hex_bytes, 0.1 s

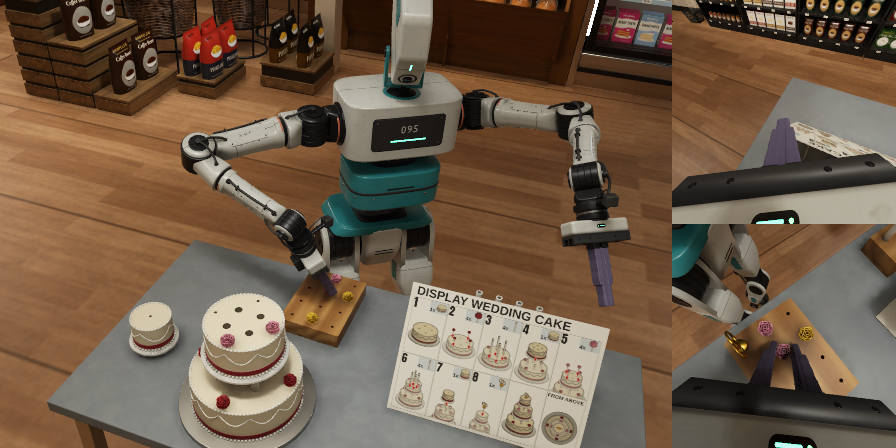R 25 1113 1252, 39 90 18, 40 1 -92, 27. L 586 848 937, 13 71 -69, -98 -3 -21, 0. Base. Camera 1979, 2 59 81, 100 -4 0

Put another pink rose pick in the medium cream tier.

84A81270D7F380481BD47800800800800800800FFF800800800
